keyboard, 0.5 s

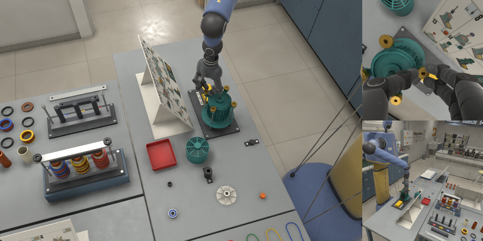R 112 1160 939, -1 100 1, -81 -2 58, 9, tips 0 -19 176, 15 14 177, -15 12 178. Base. Camera 1357, 0 83 56, 100 0 0

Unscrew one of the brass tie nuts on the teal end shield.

> r8 s1 e25 z9 thumb 0 -5 0 index 0 7 1 middle 0 6 0
